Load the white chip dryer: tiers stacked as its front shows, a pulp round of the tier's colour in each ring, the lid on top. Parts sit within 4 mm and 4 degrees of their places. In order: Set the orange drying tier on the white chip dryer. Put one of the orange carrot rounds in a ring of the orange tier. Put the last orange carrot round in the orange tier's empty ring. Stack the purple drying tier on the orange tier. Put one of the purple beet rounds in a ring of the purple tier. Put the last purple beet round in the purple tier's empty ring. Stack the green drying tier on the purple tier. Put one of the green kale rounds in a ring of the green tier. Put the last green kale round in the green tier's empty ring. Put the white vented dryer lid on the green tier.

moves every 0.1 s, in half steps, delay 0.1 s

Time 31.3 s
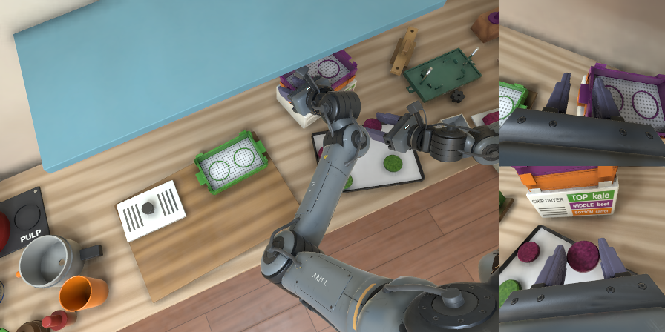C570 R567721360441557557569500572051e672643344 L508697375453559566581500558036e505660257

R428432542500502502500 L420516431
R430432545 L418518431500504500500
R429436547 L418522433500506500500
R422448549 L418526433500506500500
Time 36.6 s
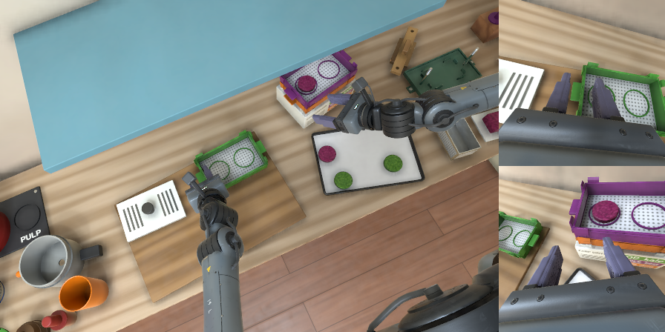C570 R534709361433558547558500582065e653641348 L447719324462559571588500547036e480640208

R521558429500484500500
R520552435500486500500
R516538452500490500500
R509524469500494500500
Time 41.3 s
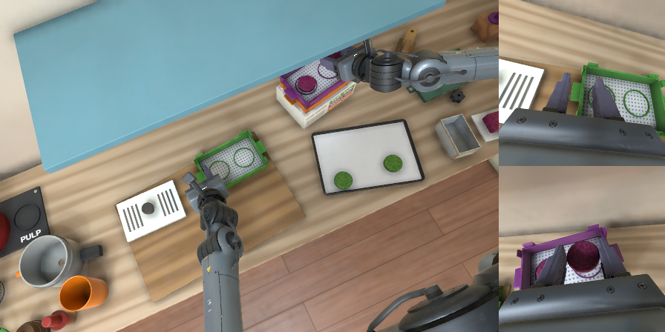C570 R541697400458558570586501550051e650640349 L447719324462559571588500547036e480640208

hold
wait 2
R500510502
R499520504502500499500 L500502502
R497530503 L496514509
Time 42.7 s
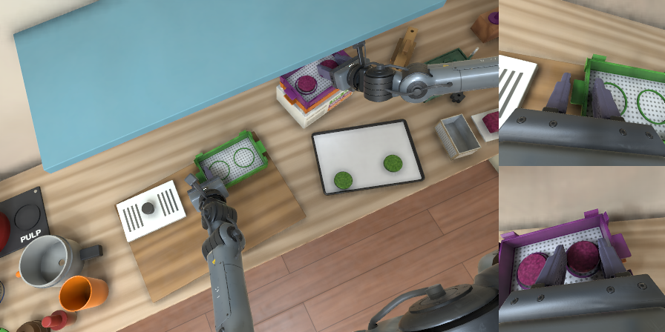C570 R540709401459557571586500550051e645643347 L445731327462558572588500547036e485648216

L500500500
hold
hold
L500500500
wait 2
R501484494 L502484500
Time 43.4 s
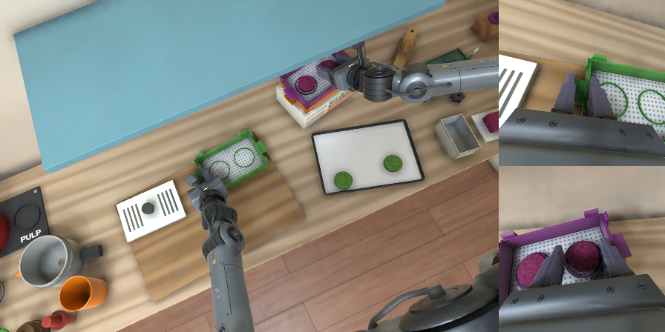C570 R540709401459557571586500550057e645643346 L445731327462558572588500547023e485648216

R505468487 L505464503
R509458482 L521446517
R512454474 L539436534500498500500
R529464456500496500500 L553430546500496500500
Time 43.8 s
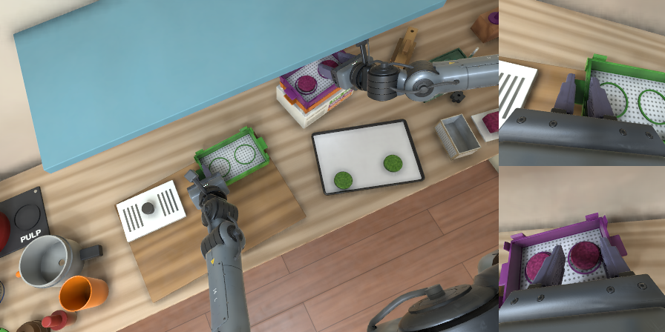C570 R541703398459557571586500550057e649641348 L447724329462558572588500547023e483645213

R544480437499490498508 L562428550502496499500e506510510
R553502424499488498500 L566430551500496498500
R557518419500488500500 L566432551500496500500
R557530417500488500500 L563430554502496500500
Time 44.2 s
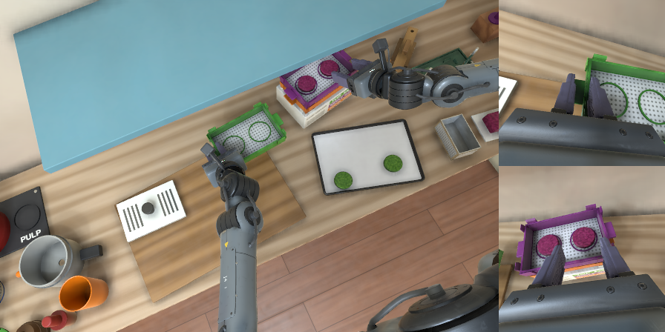C570 R550699385455558568583499556057e660639350 L460709339460559570587500550023e483646215

R557536419500488500500 L567436555502496499500
R557540419500488500500 L574452561500494498500
R556540421500488500500 L579472564
R556540421498488500500 L584486568502496500500e537534579
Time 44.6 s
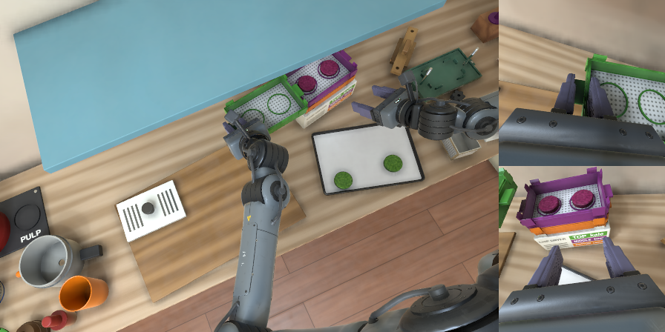C570 R563706366449558563578500563065e669637350 L475695351457559569585500553023e486651225

R557540419498488500500 L582496567502496500500
R557542419500486498500e523526473 L584500568500496498500
R554544422500486500500e537538458 L584498568500496498500
R551546426500488500500e538538452 L581498565500496500500
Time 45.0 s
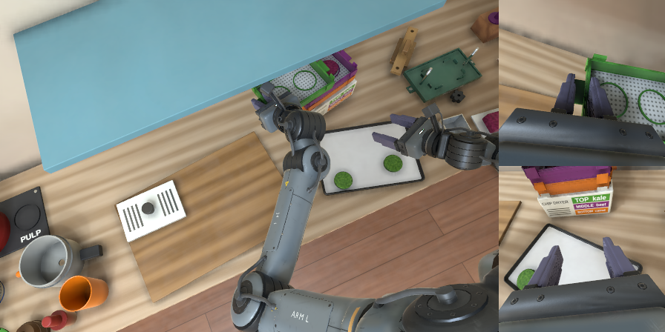C570 R575715349443559558571499571065e673640346 L494694366455559567583500555023e494657244

R549542432500490500500e539534450 L574498559500496500500
R535532449500492500500e530524462 L557498547
R522522468 L536500529
R508510485500498500500 L515498514
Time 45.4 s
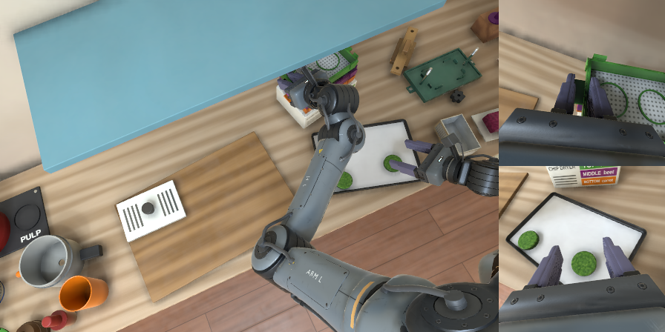C570 R586724334439559553565500576065e682647337 L510693379453559566582501558023e503658262

L503498503
L500500500502498499500
hold
hold
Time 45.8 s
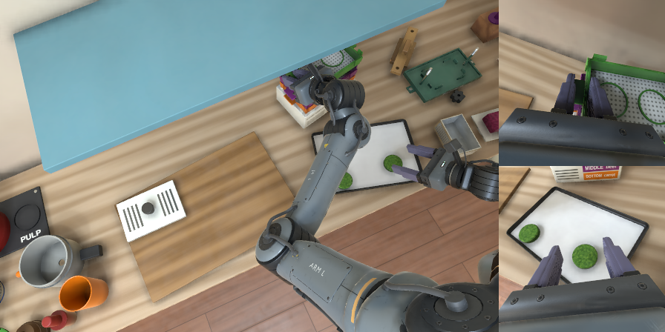C570 R587725332438559552564499577065e682648336 L512693381453558566581500558023e505657264

R495512505 L500508500
R488526507500500500496 L500518498
R486534509 L500522498
R488536507498500500500 L498522500
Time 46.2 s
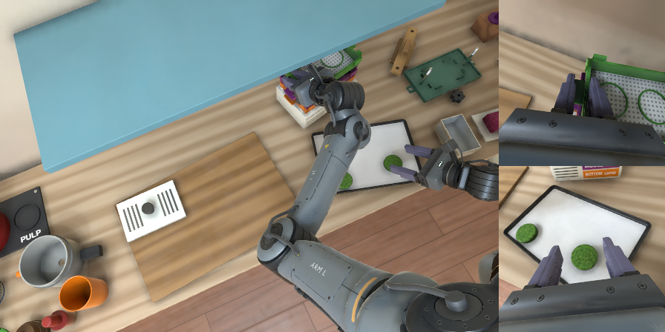C570 R585728333438559552564499576065e681649335 L512695381453558566581500558023e505658264

R492532506498500500496 L500516502
R497526503 L500512500500500500513
R500516500500500500496 L500510500
R500506498
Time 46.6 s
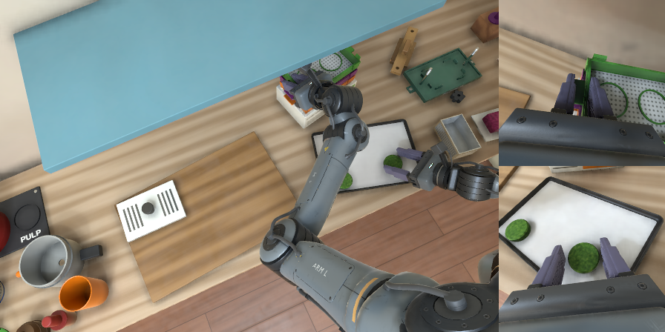C570 R583735334438559552564500577057e678651334 L512699381452558566581500559023e506658264

R500502500500500500496
hold
R500500500500500500496
hold
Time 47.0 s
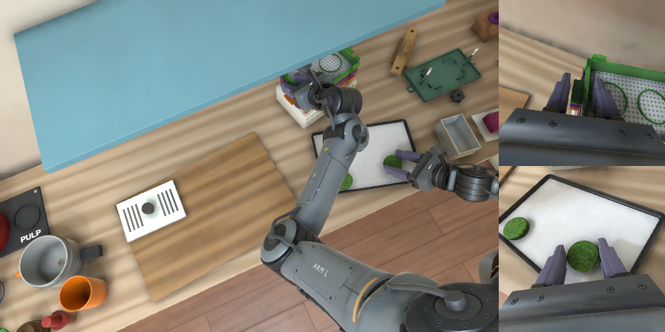C570 R583736334438559552564500576051e678652333 L512700381452558566581500559036e507659264

R500500500500500500496
hold
R500500502500500500506
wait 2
R500486500 L503486497
R497468503 L504468493
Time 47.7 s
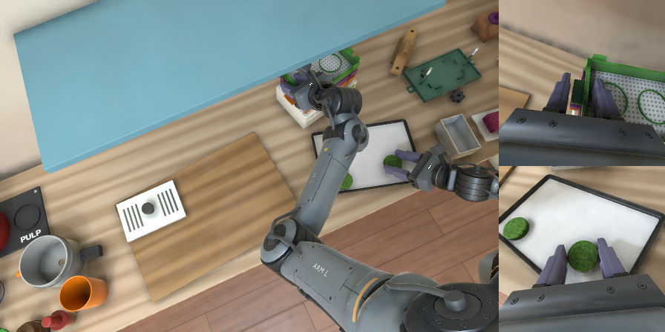C570 R583735334438559552564500576049e678652333 L512700381452558566581500559036e507659264

R481452518 L501454488
R461444534500502500500 L492450482500502500514
R446442547e481474535 L465466467e469498459
R436442550500502500500e475472537 L438484452502504500500e464502429
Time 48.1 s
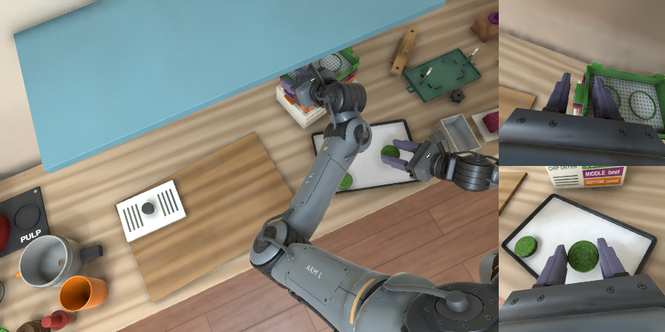C570 R578725339439559553565500576049e678648337 L511690377453558567582500558036e502657263

R435442554500502500500 L424498440e460500410
R433442556500504500500 L417504437501504502500e462496402
R435442556 L416508439503506503500
R435442556500502500500 L416512439504506501500
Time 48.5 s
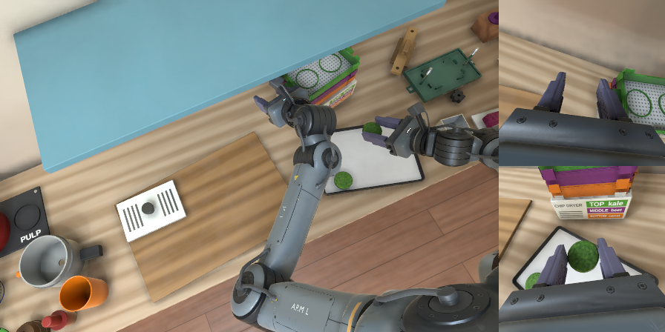C570 R563712352440559554567500574049e673643345 L494690364455557569583500555050e494656245

R437442557500502500500 L419516437502504500500
R435442556500504500500 L418518439501504502500
R434444558 L418520439503506503500
R434446558500502502500 L418522439502506500500
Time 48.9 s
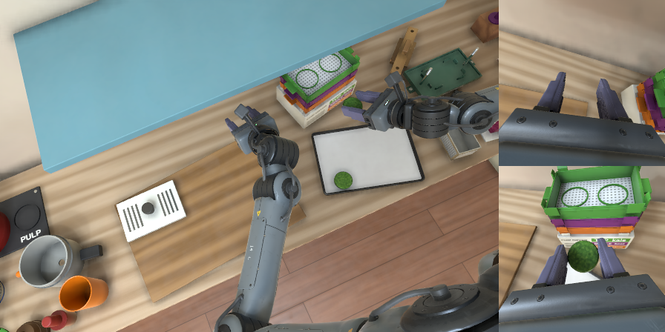C570 R549699365442559556569500573049e667639349 L475693351457555572585500552050e485650225

R432458560498502500500 L420526439502504500500e473456442
R427470563500502500500 L421528442502504500500e479458452
R427480563500504500500 L425530443501504502500
R435490556 L430528448501504502500
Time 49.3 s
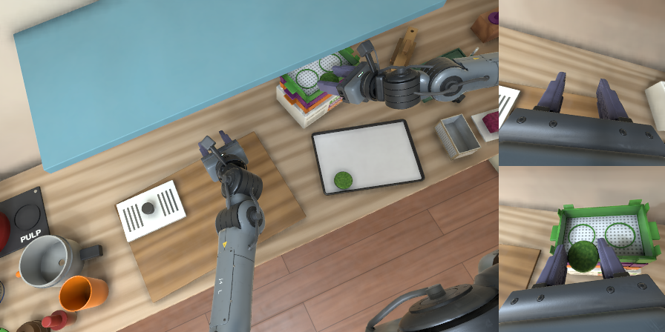C570 R534690379442559557570500571049e656639350 L457699337459553574587500549050e479640213

R451496542 L448524461502504500500
R471500528 L469514476
R487500513 L486508488
hold
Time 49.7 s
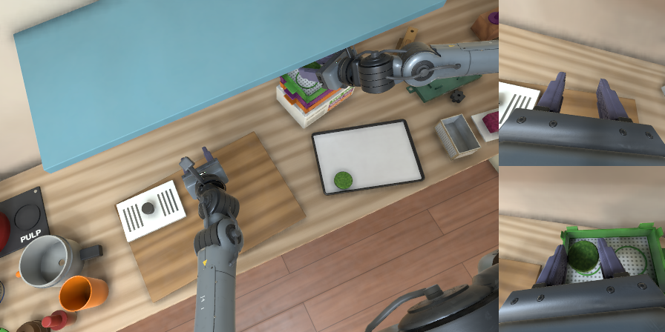C570 R524690387443559557571500571049e644638350 L447703330461552576589500547050e476634208

hold
hold
R500500500500502500500
R500502502
R500510502
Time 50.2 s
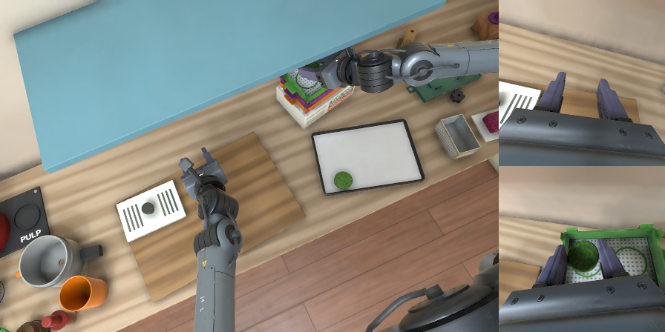C570 R524690387443559557571500570049e643638350 L447703330460552575588500547050e476634208

R499520504
R499530506
R499534506502500500500
R499532504
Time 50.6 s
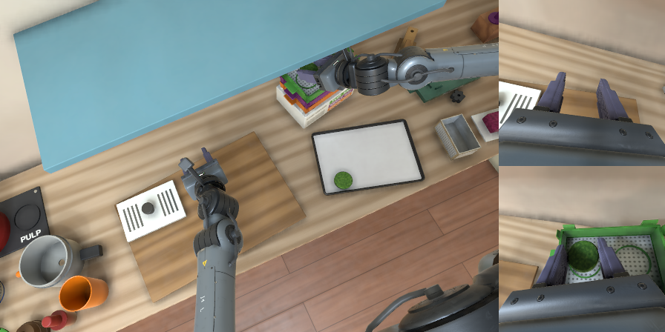C570 R523695388443559557571500570049e642639349 L447703330460552575588500547050e476634208

R500528502
R500524500
R500518498500500500510
R500512498500500500508
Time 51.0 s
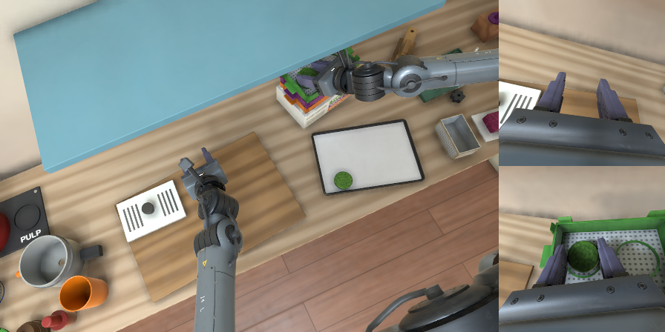C570 R523701388443559558571500570049e640640348 L447703330460552575588500547050e476634208

R500506500
hold
hold
hold
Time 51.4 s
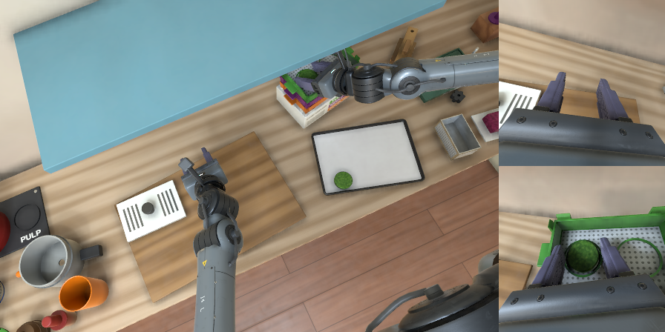C570 R523702388443559558571500570057e640640347 L447703330460552575588500547050e476634208

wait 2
R505486497 L491494494
R510472494 L478492482500502500500
R513458489 L457500467501504502500
R515454479 L436512452501504502500
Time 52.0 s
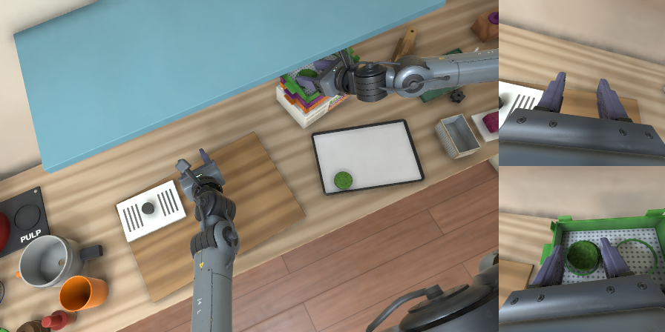C570 R525699388443559558571500570057e642640348 L445702328461552576589500546050e475632207

R522464458500502500500 L425522443502504500500
R528482437500502500508 L422528440502504500500
R529510421500502500500 L422534440502506500500
R528532416500504500500 L424540440502506500500
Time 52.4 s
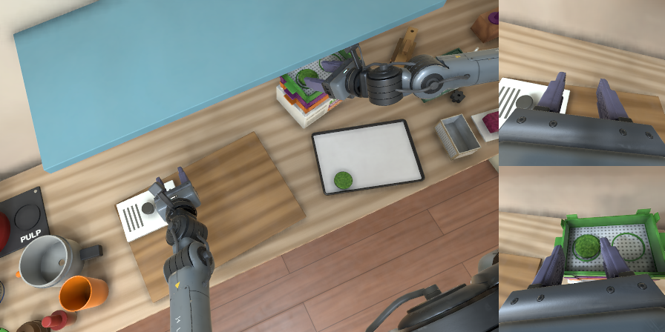C570 R529691379444559558572500570057e649639350 L429707316463551578590500543050e472626204

R527544414 L429542446501504502500
R527548416500504500500 L436540452501502502500
R528550416502504500500e478508490 L453530466502502500500
R528550416 L469520476502502500500
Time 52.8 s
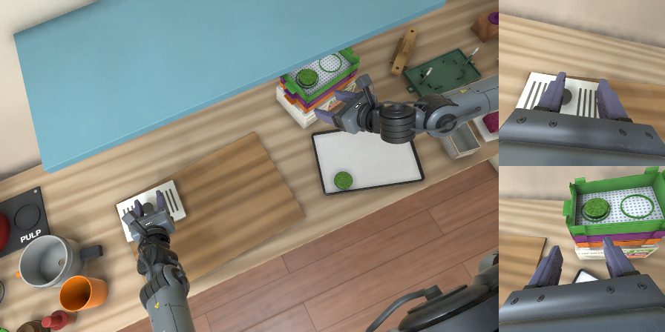C570 R536700360445559560574500568065e649640349 L413716304465549580592500540050e474629206

R528550416500504500500 L484510488
R528548418 L497504497
R528550418501504502500
R528552420501504502500
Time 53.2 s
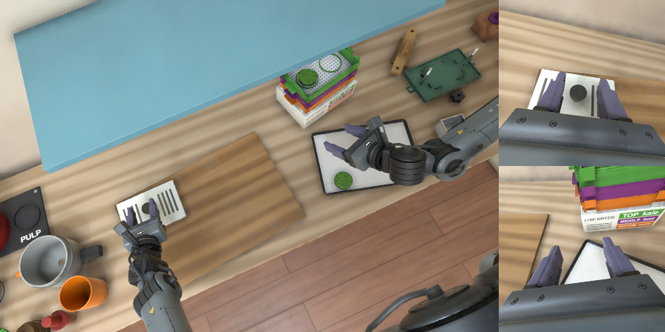C570 R542711341446558561575500566065e640642346 L409718301466548581592500539050e474632208

R525552424500504500500
R523548431
R519536449
R511524470500502500500
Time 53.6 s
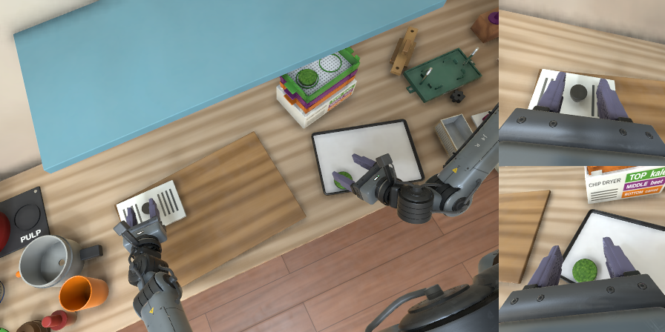C570 R547722324447557563576500564065e627645338 L409718301466549580592500539050e474632207

R505512487
R501504496
hold
hold
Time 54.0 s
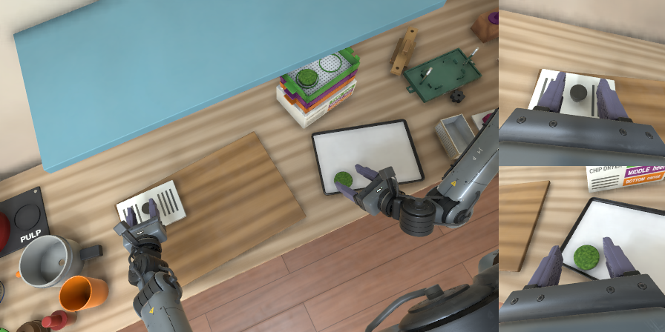C570 R549725320448557563577500564065e624647334 L409718301466549580592500539050e474632207

R497510505
R493524511500500498496
R493532511
R494536509
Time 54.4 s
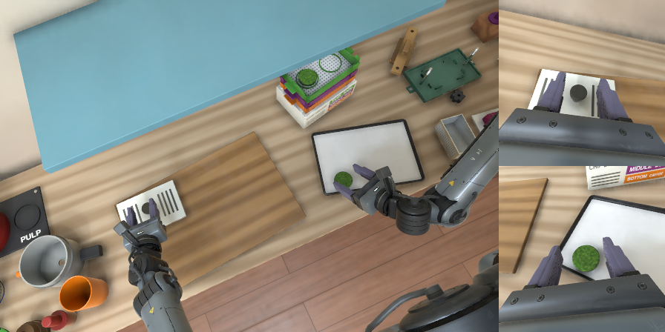C570 R548729321448557563577500564065e626649333 L409718301466549580592500539050e474632207

R496532507500498500496e519524482
R500524502500498500496e517522481
R500514500500500500496e512514486
R500506500500500500496e508508492
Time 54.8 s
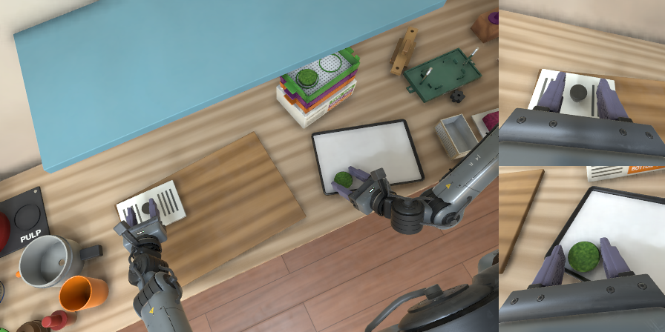C570 R547735322448557563577499564055e630654329 L409718301466549580592500539050e474632207

R500502500500500500496
R500500500500500500496
hold
R500500500500500500496
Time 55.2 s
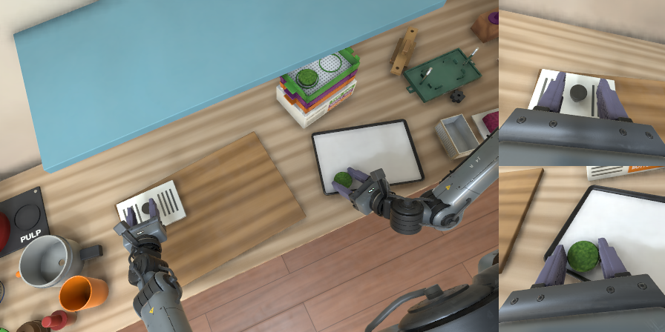C570 R547736322448557563577499564051e631655328 L409718301466549580592500539050e474632207

R500498500
R500486502500500500496e507500504
R501470506e512498509
R498454524500502500506e512486526
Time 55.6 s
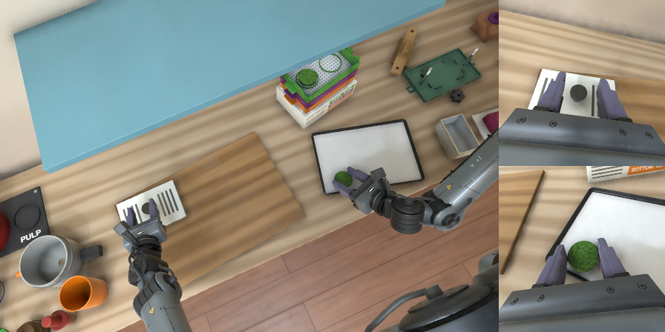C570 R547733323448558563577499564049e631655329 L409718301466549580592500539050e474632207

R495444546500504500500
R492438566500504500500
R494438577500506500500
R495440581500506500500
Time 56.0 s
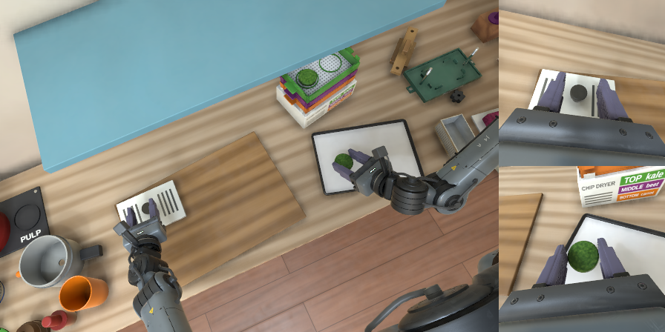C570 R546721334450558564578499562049e635650337 L409718301466549580592500539050e474632207

R492440583500506500500
R492440583502506500500
R493440581502504500500
R493440581500504502500
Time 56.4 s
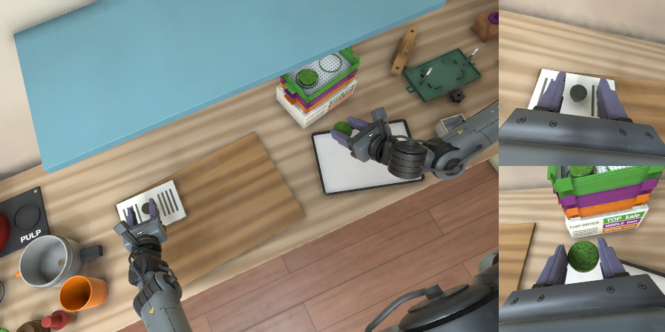C570 R545707352453558567581499558049e644644345 L409718301466549580592500539050e474632207

R493440581500506502500
R494442583500506500500
R492448584500506500500
R492464591500506500500
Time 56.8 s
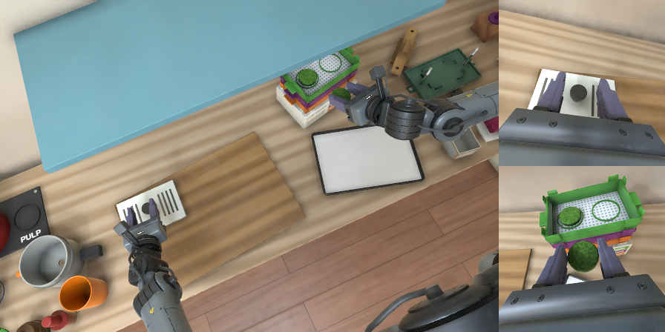C570 R543694371456558569584499555049e653643347 L409718301466549580592500539050e474632207

R491478597500506500500e503512488
R493488595500506500500e494510490
R494492585502504500500e488502497
R495492563502502500500
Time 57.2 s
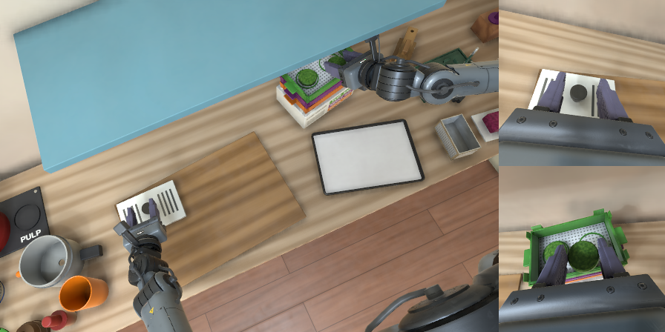C570 R542690391459558571586499551049e654645345 L409718301466549580592500539050e474632207

R496494540500502500500
R497498520
hold
hold
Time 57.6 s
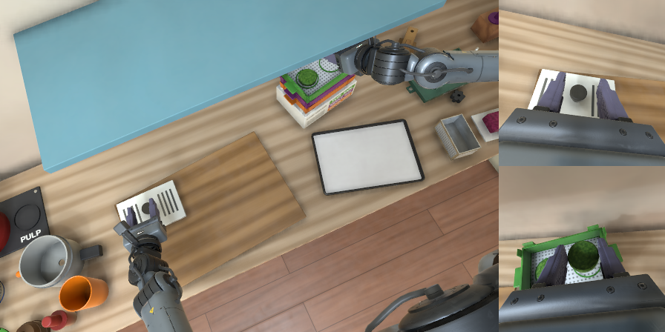C570 R541689399460557571587499550049e652644345 L409718301466549580592500539050e474632207

hold
hold
R500510502
R499522506 L500502502
R499532506 L496516507
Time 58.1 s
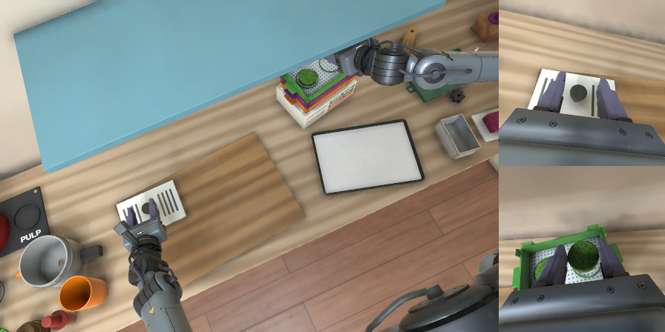C570 R541691400460557571587499550049e651644345 L409718301466549580592500539050e474632207

R499536506 L493530513
R499534504 L494536515
R500528502 L497538512
R500524500 L499536506
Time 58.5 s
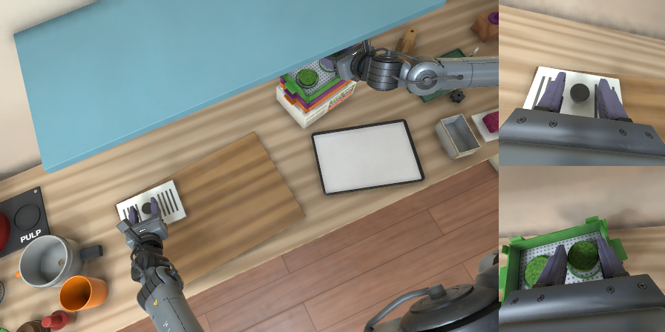C570 R541698401460557571587499550049e649645344 L408725304466548581592500539050e476637213

R500520500500502500510 L500530500500500500472
R500512500500500500508 L500516500
L498506500
R502502500 L500502500
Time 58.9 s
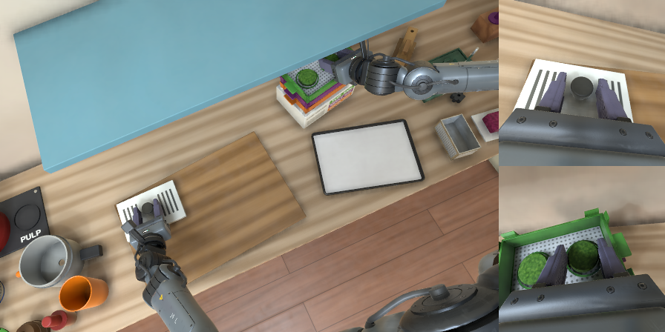C570 R541702401460557571587499550049e648646344 L408730304466548581592500539041e478642219

hold
hold
R500500500
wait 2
R503484495 L502484500
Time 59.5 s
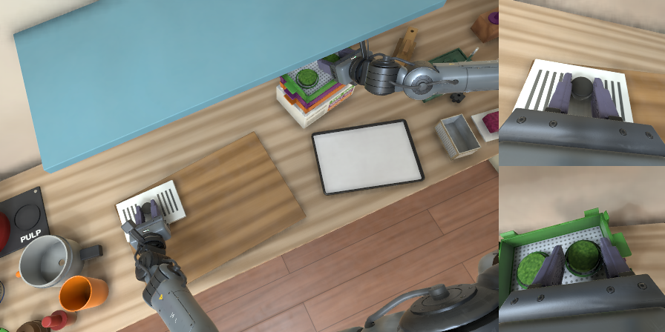C570 R541702401460557571587499550057e648646344 L408730304466548581592500539033e479642219

R505468489 L509466506
R508456483 L527454523500498502500
R519452482 L552452541500496500500
R546460488500496500500 L574456553500496500500
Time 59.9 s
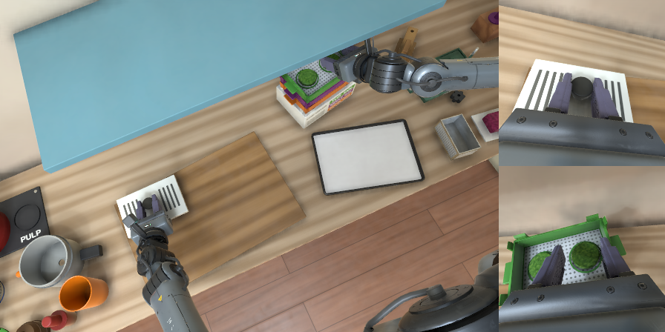C570 R542694398459557571587499550057e651645345 L412723307465549580592501540033e477637213

R574472493500490500500 L582460559500496500500e503494478
R592484493500486500500 L585462564502496500500e505502487
R600494493500484500500 L585462564e504506499
R602500494500484502500 L582460561500498500500
